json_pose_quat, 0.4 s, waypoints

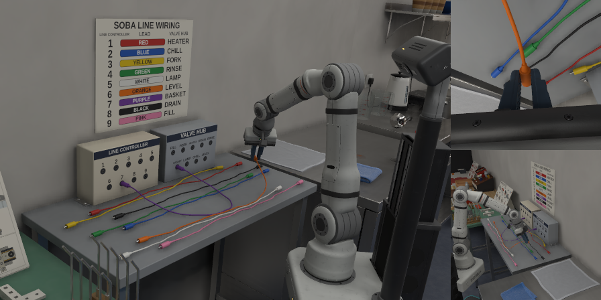R 270 -440 98, 5 -41 -91, 99 12 0, 12. Base. Camera 436 1271 681, -3 -95 -32, -100 0 9
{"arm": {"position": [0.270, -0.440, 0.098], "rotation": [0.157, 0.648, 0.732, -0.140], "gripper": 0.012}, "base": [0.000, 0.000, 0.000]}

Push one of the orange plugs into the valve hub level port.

{"arm": {"position": [0.380, -0.443, 0.068], "rotation": [0.188, 0.444, 0.871, -0.097], "gripper": 0.000}, "base": [0.000, 0.000, 0.001]}
